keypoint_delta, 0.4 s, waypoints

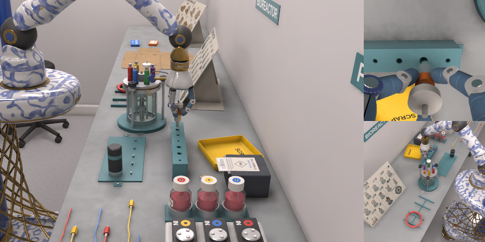R 5 541 1280, 0 100 0, 47 0 88, 16, tips 0 -16 146, 14 9 146, -14 8 146. Base. Camera 668, 1 41 91, 100 -3 0

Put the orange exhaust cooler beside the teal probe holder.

R502510499505501513491501487t500516492i481489488m519489488 B500500500
